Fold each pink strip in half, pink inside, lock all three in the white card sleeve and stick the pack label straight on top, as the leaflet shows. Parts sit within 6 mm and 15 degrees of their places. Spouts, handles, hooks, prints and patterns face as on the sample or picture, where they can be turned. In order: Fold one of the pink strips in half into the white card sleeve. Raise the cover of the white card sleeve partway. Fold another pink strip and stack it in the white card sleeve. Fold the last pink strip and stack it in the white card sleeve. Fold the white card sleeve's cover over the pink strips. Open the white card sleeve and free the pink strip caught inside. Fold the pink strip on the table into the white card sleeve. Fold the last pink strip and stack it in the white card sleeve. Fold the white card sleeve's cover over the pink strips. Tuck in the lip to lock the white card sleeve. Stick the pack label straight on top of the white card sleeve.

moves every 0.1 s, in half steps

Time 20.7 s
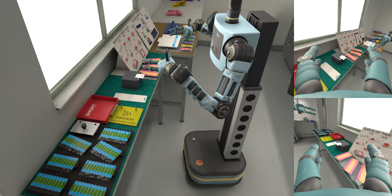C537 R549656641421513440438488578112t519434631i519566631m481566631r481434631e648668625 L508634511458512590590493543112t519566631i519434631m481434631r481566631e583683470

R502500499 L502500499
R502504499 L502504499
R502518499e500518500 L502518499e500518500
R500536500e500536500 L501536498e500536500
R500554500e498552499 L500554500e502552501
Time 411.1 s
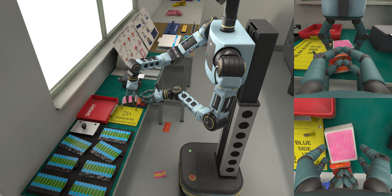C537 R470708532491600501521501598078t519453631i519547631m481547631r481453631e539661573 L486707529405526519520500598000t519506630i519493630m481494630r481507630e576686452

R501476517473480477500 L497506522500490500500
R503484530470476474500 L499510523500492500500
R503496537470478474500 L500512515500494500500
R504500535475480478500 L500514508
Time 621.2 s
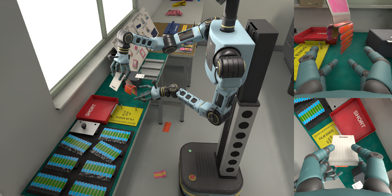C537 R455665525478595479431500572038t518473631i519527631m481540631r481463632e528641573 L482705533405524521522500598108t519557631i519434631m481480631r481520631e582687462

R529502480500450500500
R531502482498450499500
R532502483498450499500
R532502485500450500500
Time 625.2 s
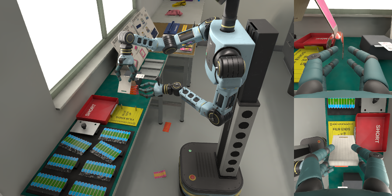C537 R464666519493595470403500525038t518473631i519527631m481540631r481463632e528642574 L486699537405517525525500597022t519519631i519481631m481481631r481519631e583687461

hold
hold
hold
L493498502
L482498503
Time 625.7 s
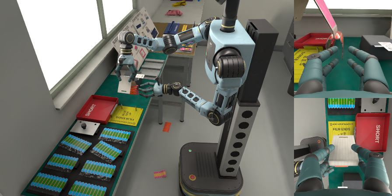C537 R465666519493595470403500525038t518473631i519527631m481540631r481463632e528642574 L486699537405517525525500597022t519519631i519481631m481481631r481519631e583687462

L473498506
L471498506
L471500506
L475498505
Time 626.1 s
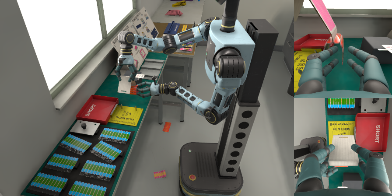C537 R464666519493595470403500525038t518473631i519527631m481540631r481463632e528642574 L481699538405517525525500597022t519519631i519481631m481481631r481519631e580686464

L484498504
hold
hold
hold
Lt500495500i500505500m500506500r500495500
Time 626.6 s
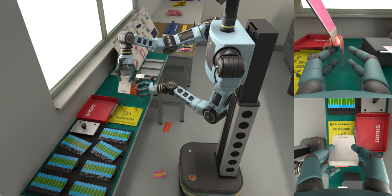C537 R465666519493595470403500525038t518473631i519527631m481540631r481463632e528642574 L478698539405517525525500597022t519519631i519481631m481481631r481519631e578686465

hold
Li500505500
Lt500495500i500505500m500506500r500495500
Lt500495500i500505500m500506500r500495500
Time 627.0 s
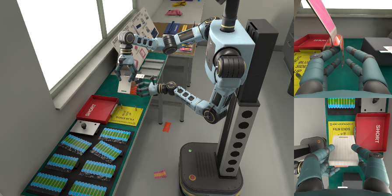C537 R464666519493595470403500525038t518473631i519527631m481540631r481463632e528642574 L478699539405517525525500597012t519514631i519486631m481487631r481514631e578686465

Lt500495500i500505500m500506500
Lt500495500i500505500m500506500r500495500
Lt500495500i500505500m500506500r500495500
Lt500495500i500505500r500495500
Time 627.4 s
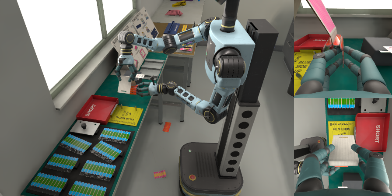C537 R464666519493595470403500525038t518473631i519527631m481540631r481463632e528642574 L478699539405517525525500597000t519508631i519491632m481493632r481509631e578686465

Lt500498499i500503499m500504498r500497499
Lt500494497i500511495m500511494r500490495
Lt500490494i500518490m500518489r500483490
Lt500488493i500519489m500520488r500481489
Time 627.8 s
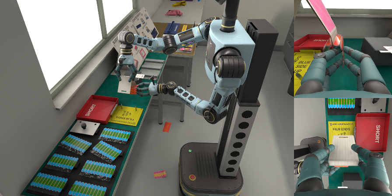C537 R464666519493595470403500525038t518473631i519527631m481540631r481463632e528642574 L478699539405517525525500597000t519506630i519493631m481495631r481508631e578686465

Lt500489494i500518490m500519489
Lm500518490
hold
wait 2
L504500499
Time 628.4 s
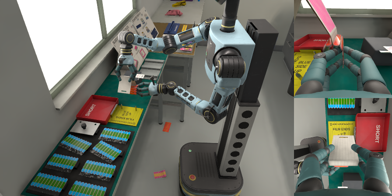C537 R464666519493595470403500525038t518473631i519527631m481540631r481463632e528642574 L478699539405517525525500597000t519506630i519493631m481495631r481508630e578686465

L507500498
L509500499
L511498497
L511498497
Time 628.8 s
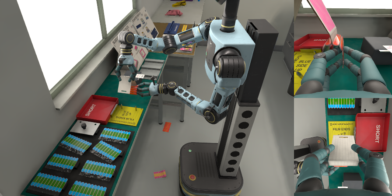C537 R465666519493595470403500525038t518473631i519527631m481540631r481463632e528642574 L479699539405518525525500597000t519506630i519493631m481495631r481508630e579686464

L511498497
L511498497
L511498497
hold
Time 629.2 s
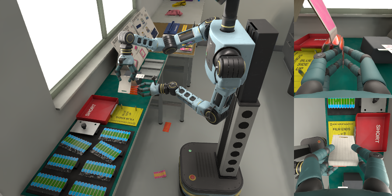C537 R465666519493595470403500525038t518473631i519527631m481540631r481463632e529642574 L481699538405518525525500597000t519506630i519493631m481495631r481508630e580686464

hold
hold
hold
hold
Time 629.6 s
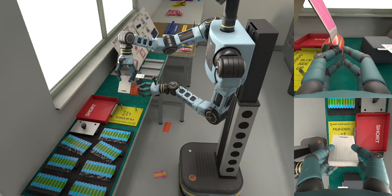C537 R465666519493595470403500525038t518473631i519527631m481539631r481463632e529642574 L481699538405518525525500597000t519506630i519493631m481495631r481507630e580686464

Lt500497499i500510495m500510495r500490495
Lt500506499i500497499m500494501r500503499
Lt500505499
Lt500504498m500494501r500503499
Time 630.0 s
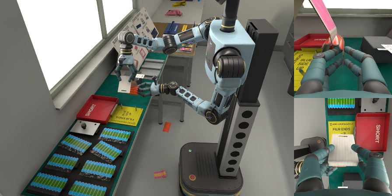C537 R465666519493595470403500525038t518473631i519527631m481539631r481464631e528642574 L481699538405518525525500597001t519509630i519492630m481493631r481509630e580686464

Lt500506500i500496500m500495501r500503499
Lt500509501i500498501m500499500r500505500
Lt500511502r500506501
Lt500511502r500507502
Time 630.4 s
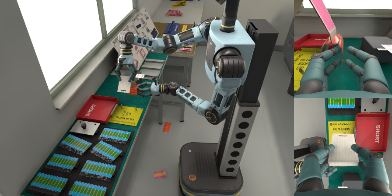C537 R464666519493595470403500525038t518473631i519527631m481540631r481464631e528642574 L481699538405517525525500597014t519519630i519489630m481488632r481514629e580686464

Lt500511501m500501499r500507502
Lt500510500r500507501
Lt500509500r500506501
Lr500506501
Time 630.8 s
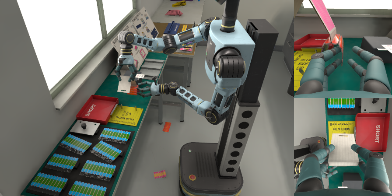C537 R464666519493595470403500525038t518473631i519527631m481540631r481464631e528642574 L481699538405517525525500597026t519531631i519489631m481489631r481521631e580686464

Lr500506500
Lr500505500
L499500502r500505500
L494500505r500506500
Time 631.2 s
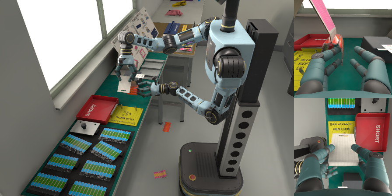C537 R464666519493595470403500525038t518473631i519527631m481540631r481464631e528642574 L481699538405517525525500597029t519534631i519489631m481489631r481527631e580686464

L492498506r500506500
L489498507r500506500
R503502497 L492502506501500498500
R502510492499500502500 L493508502499500496500
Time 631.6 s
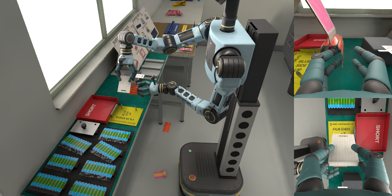C537 R464666519493595470403500525038t518473631i519527631m481540631r481464631e529642574 L479699539405518525525500597029t519534631i519489631m481489631r481533631e579686465

R501518490 L496514499498502493500
R500522487498500501500 L499516498498502493500
R498522487 L499518498498502493500
R500522485 L499518496499502491500
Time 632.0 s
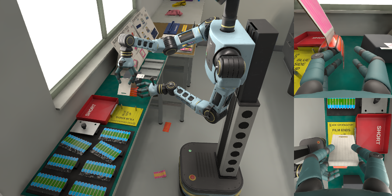C537 R464669517492595469403500525038t518473631i519527631m481540631r481464631e529644573 L479701539406521525526500597029t519534631i519489631m481489631r481534631e578686465

R500522487 L499518496499502491500
R500522485498500501500 L499518496499502491500
R500522487 L499518496498502493500
R500522487 L497516497496502493500
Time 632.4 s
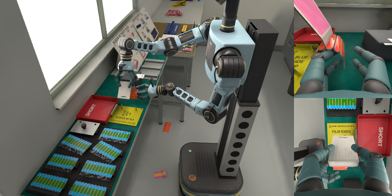C537 R464673515492595469403500525038t518473631i519527631m481540631r481464631e530645571 L478705538407526526527500596029t519534631i519489631m481489631r481534631e578686465

R500522487 L497516497497502491500
R500522487498500501500 L499518498497502491500
R500522487 L499518496499500491500
R500522487 L499518496498500493500
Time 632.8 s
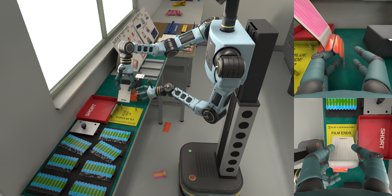C537 R463677513491594468403500525038t518473631i519527631m481540631r481464631e530646570 L477708538409531527528500596029t519534631i519489631m481489631r481534631e577686465

R501518490 L499514496498500493500
R500510492 L501508498e489500495
R501504496 Li500501501e489500495
hold
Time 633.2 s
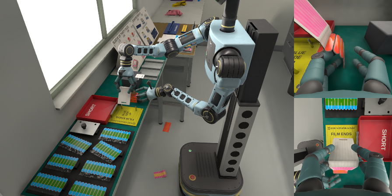C537 R463680511491594467403500525038t518473631i519527631m481540631r481465631e530646569 L477710538410534526528500596029t519534631i519489631m481489631r481534631e576686465

Li500502501
hold
Li500501500
Li500499499
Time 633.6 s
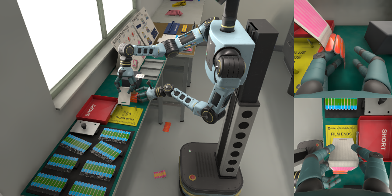C537 R463680511491594467403500525038t518473631i519527631m481540631r481465631e530647569 L477710538410534526528500596028t519534631i519490632m481489631r481534631e576686464

hold
L501500502501502498500
R504500501 L503500509499504496500i500498500
R504502501 L504500514497506491500i500498500
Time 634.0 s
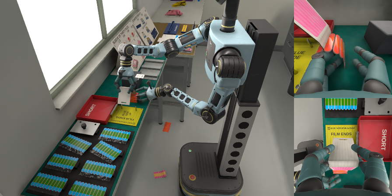C537 R463680511491594467403500525038t518473631i519527631m481540631r481465631e530647569 L477710538410535527529500596029t519534631i519489631m481489631r481534631e576686465

R504504501 L505498518497506491500
R502504501 L505498518495506488500
R502504501 L505498518495506488500i500501500
L505498518495506488500
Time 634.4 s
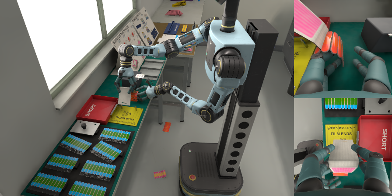C537 R463681512491594467403500525038t518473631i519527631m481540631r481465631e531647569 L478710541414541529532500595030t519534631i519488631m481489631r481534631e574686466

R504502501 L505500518497506489500i500503501
R505504506 L507500519497506491500i500503500
R505508512498500499500 L507498519499506491500i500503500
R505512516 L507498519498506493500i500501500
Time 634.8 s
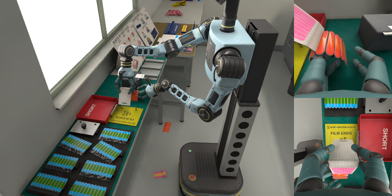C537 R463682512491594467403500525038t518473631i519527631m481540631r481465631e531648570 L479710544417547531535500594027t519534631i519491631m481489631r481534631e572685467

R507514519496500501500e506512523 L507498519497506495500i500499500
R507514519 L507498519497504495500i500497500
R506514521 L507498519497504495500
R506514521498500501500 L509498519497504495500i500497500
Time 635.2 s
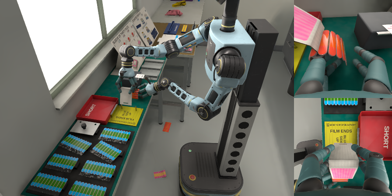C537 R464684516491593465403500525038t518473631i519527631m481540631r481465631e532650574 L480711548420550532537500593028t519534631i519490631m481489631r481534631e571684469

R506514521496500501500 L507498517497506495500i500497499
R507514519 L507498517499506496500i500497500
R507514519 L507498517499506496500
R507514519498500501500 L507498519497504495500e485498508
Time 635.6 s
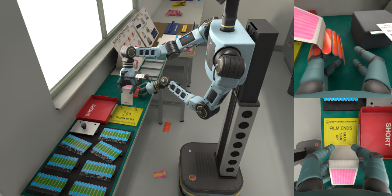C537 R464687519491593464403500525038t518473631i519527631m481540631r481465631e534653577 L481711551422552534540500592030t519534631i519488631m481489631r481534631e570684471

R507512519 L507498519497504495500i500500501e480496504
R506514521498500501500 L507498519497504495500i500502501e475496501
R507514519498500501500 L507498517499506496500i500503501e473494498
R507514519496500501500 L507498517498506493500i500504500e473494498
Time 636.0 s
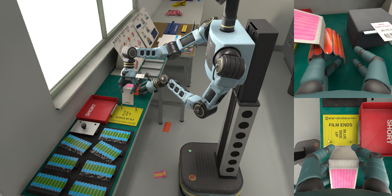C537 R465689522490592462403500525038t518473631i519527631m481540631r481465631e535655580 L482711554424555535542500591029t519534631i519489632m481489631r481534631e567683471

R507514519 L507498517e475492501
R507512517 L506498514497504495500i500501499e479494502
Li500497500e485494502
Li500497500
